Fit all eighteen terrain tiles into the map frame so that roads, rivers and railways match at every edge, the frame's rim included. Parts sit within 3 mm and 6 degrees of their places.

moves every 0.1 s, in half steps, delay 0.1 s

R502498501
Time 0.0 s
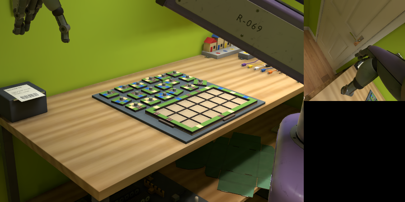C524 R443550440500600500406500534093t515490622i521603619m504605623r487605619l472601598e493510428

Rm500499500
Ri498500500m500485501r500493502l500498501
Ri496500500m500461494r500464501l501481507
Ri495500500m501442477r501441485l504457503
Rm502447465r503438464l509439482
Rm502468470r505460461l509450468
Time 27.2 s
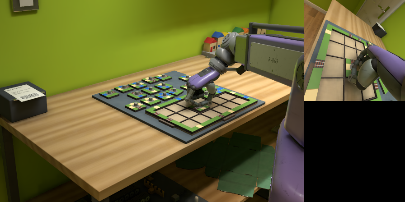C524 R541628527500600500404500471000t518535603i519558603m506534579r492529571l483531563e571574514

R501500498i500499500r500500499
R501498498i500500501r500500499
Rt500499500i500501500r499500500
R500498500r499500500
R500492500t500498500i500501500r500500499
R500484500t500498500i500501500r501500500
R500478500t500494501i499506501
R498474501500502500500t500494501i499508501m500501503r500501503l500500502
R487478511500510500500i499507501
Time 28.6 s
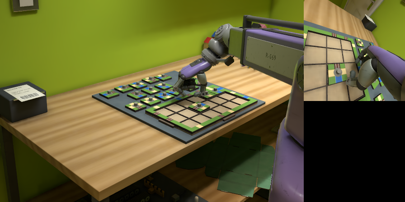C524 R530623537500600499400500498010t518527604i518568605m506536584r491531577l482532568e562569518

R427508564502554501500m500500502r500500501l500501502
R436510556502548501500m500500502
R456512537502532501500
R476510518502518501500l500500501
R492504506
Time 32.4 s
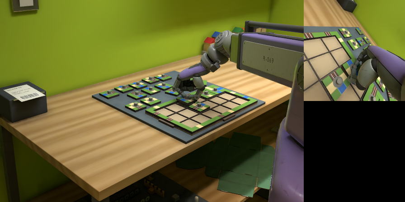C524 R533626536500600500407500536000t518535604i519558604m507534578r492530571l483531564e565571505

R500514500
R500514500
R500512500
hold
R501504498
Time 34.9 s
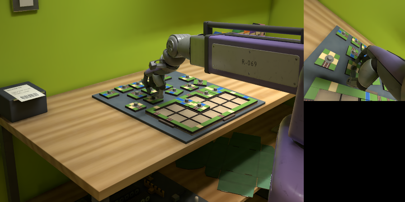C524 R503625539500600500446500584009t517528604i518568605m507536586r491531578l482532570e534571496

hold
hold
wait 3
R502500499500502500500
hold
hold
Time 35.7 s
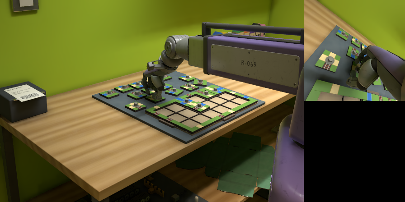C524 R503626539500600500447500585009t517528604i518568605m507536586r491531578l482532570e534572496

hold
R500496500
R502492501
R502488501
R502486501
R503486505
R505490510
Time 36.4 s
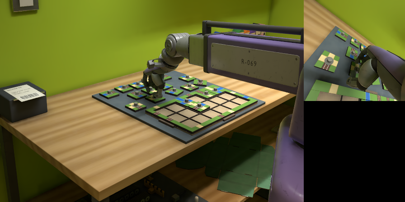C524 R504624539500600500447500585009t517528604i518568605m507536586r491531578l482532570e534570496

R510498517
R514504523
R516508523
R515510521
R509510513
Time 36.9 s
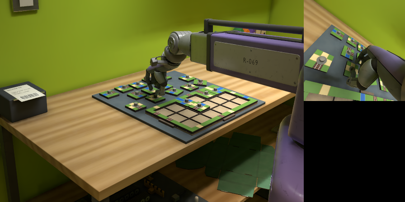C524 R506624544500600500447500585009t517528604i518568605m507536586r491531578l482532570e536571501

R504508507500502500500
R501504502
R502502501
hold
hold
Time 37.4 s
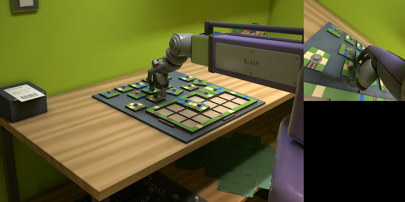C524 R507626545500600500448500585009t517528604i518568605m507536586r491531578l482532570e536572502

hold
R501508498t501503500i500497500
R499516498t500505500i500495499
R499518498
R500512500t500503500i501495499
R500508500i500496499
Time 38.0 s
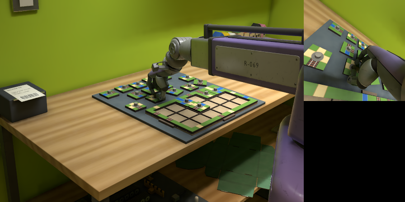C524 R507629545500600500448500585002t517532604i518563604m507536586r491531578l482532570e536574501

Rt500501500i500496500
R501502498t500502500i500496500
Rt500503500i500496499
Rt500504500i500501500
R501498498t500500499i500499499
R500490500t501501499i501498499m500499498r500500497l501500498
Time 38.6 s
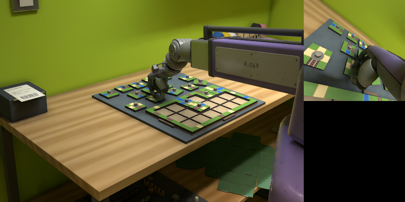C524 R507630545500600500448500585000t517535604i519559604m507536586r491531578l482532570e536575501

R500482500i501496499m500498496r500499496l501499497
R502472501500498500500m500498496r500499496l501499496
R507468498500496500500m500498496r500499496l501499497
R521468493500484500500m500499496r500499496l501500497
R540472484500466500500
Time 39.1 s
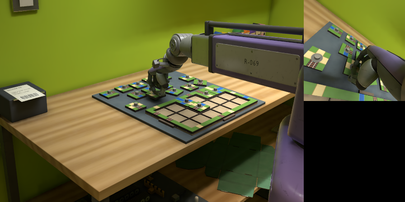C524 R508624545500600500446500584000t518535604i519558604m507534581r492530574l482531566e539570501

R567482476500442500500t499502499r500500497
R592492468500422500500
R606498464499410502500
R609498461498406501500
R614498460498404499500
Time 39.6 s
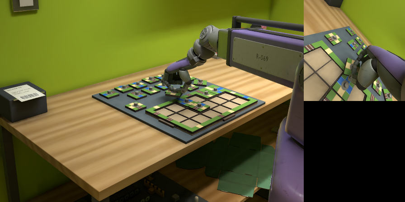C524 R525621539500600501412500547000t517536604i519559604m507534579r492530571l482531564e558568505

R611500461498406499500
R609504463498408499500
R602506465496412499500
R583512472496428499500
R558518479497448497500
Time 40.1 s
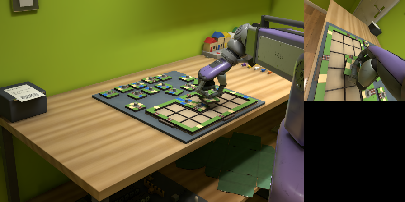C524 R552622529499600501405499469000t517536604i519559604m507534579r492530571l482531564e580569516

R532518489497472497500
R514514494499488498500
hold
hold
R500500500499500498500
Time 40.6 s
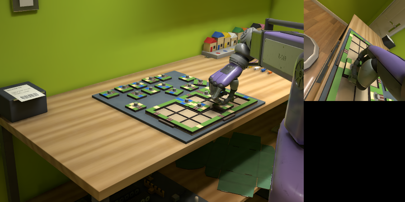C524 R561625526499600500416500446000t517536604i519559604m507534579r492530571l482531564e583572519

hold
hold
R498500499500502500500
R496500501500504500500
R498504501
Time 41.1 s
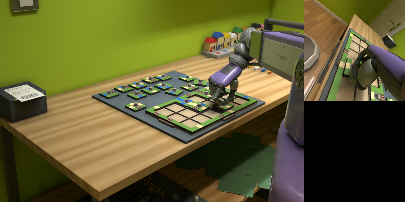C524 R560625526500600500415500447000t517536604i519559604m507534579r492530571l482531564e583572519

R498506499
R500510500
R498512499
R500512500
R501510498
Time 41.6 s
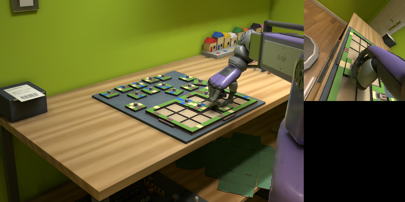C524 R560628527500600500415500448000t517536604i519559604m507534579r492530571l482531564e583574520

R501506498
hold
hold
R500500500t500500499i500499500
R500498500t500500501i500500501r500500501
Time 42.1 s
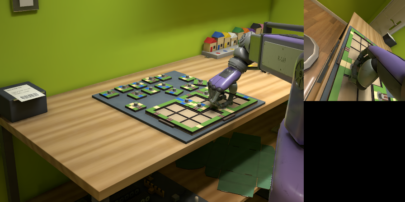C524 R560629527500600500415500448000t517536604i519558604m507534579r492530571l482531564e583574520

Rt500499500i500501500r500500501
R501498498t500499500r500500499
R499492498t500498500i500501500r500500499
R498486499t500498500i500501500
R498478499500502500500t499495500i499505501
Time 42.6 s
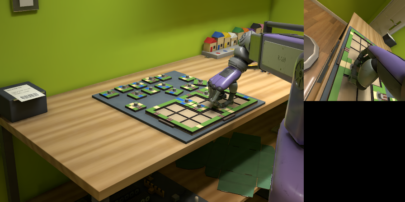C524 R560627527500600500415500448000t517533604i519560604m507534579r492530572l483531564e583573519

R495474503500504500500t500493500i499508501m500501504r500501503l500500502
R480476511500514500500t500495500m500502506l500500504
R462484524500530500500i499504500r499501503l500500504
R435494539500552500500m499502504r499501503l500500504
R412498554502568501500l500501502
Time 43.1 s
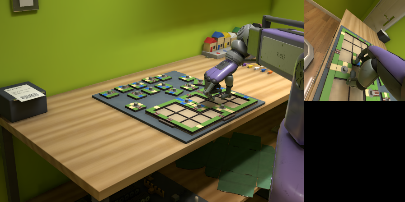C524 R555623530500600500408500461009t517527604i518568605m507535585r492531575l482531567e581569520

R399500562502578501500r500500502l500501502
R393498567501584502500m500500501l500501502
R393498567501586502500r500500501l500501502
R391500566502586501500
R389502566502586501500
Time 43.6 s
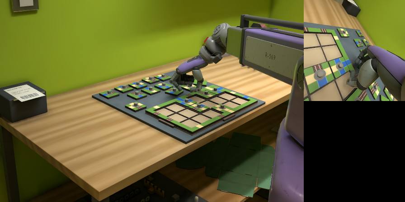C524 R530623546501600499404501529010t517527604i518568605m506536586r491531578l482532570e565569518

R391504566504584501500
R401506561504576501500
R417510551504564501500
R444510534504544501500
R468508518504526501500
